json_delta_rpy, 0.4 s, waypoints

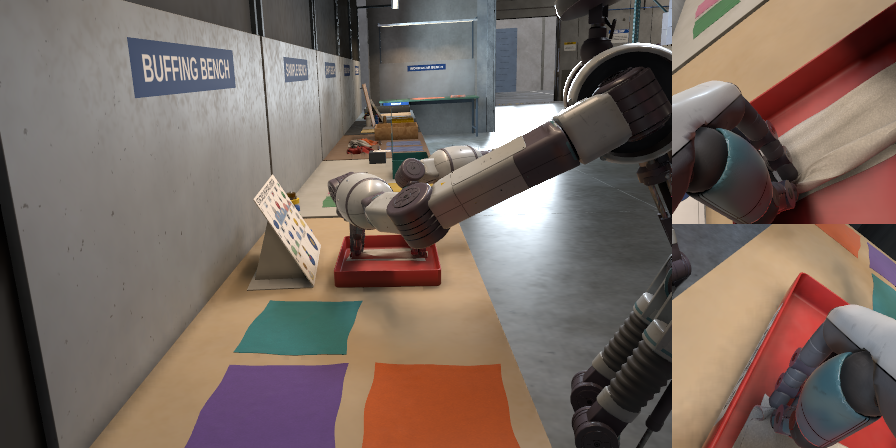R 580 -250 37, 0 -1 -100, -24 97 -1, 0, tips 21 51 152, 29 67 154, 6 66 153. L 771 -210 38, 1 0 -100, -23 97 0, 0, tips 22 -51 151, 29 -70 154, 6 -68 152. Base. Camera 208 1539 586, 33 -91 -24, -94 -33 -5

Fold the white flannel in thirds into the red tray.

{"right": {"position": {"x": -0.8, "y": 4.3, "z": -2.4}, "thumb": {"thumb_x": 2.6, "thumb_y": 13.9, "thumb_z": -5.0}, "index": {"index_x": -0.4, "index_y": -11.0, "index_z": -4.2}, "middle": {"middle_x": 0.1, "middle_y": -1.3, "middle_z": -0.9}}, "left": {"position": {"x": -1.7, "y": 5.6, "z": -3.4}, "thumb": {"thumb_x": 1.4, "thumb_y": -10.3, "thumb_z": -3.7}, "index": {"index_x": -0.3, "index_y": 8.4, "index_z": -3.1}, "middle": {"middle_x": 0.1, "middle_y": 1.5, "middle_z": -0.9}}, "base": {"forward": 0.0, "left": -0.1, "turn_left": 0.0}}
